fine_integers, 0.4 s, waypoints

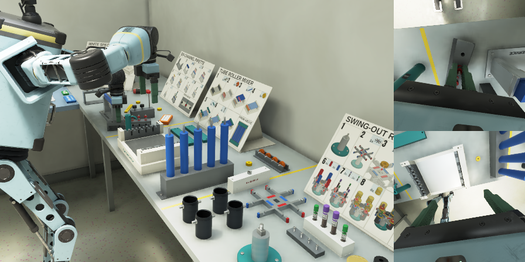R 395 -366 1093, 0 0 -100, 0 -100 0, 110. L 400 89 850, -1 1 -100, 30 96 1, 12. Base. Camera -63 -1651 1508, 42 82 -38, 89 -45 0
39537,-36557,109309,-31404,6,29,11000,39999,8904,85037,-4694,-30990,-174,1167,0,0,0

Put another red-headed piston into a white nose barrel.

39562,-36566,109282,-31404,4,32,11000,40021,8932,87565,-4691,-31014,-158,46,7,-5,-3
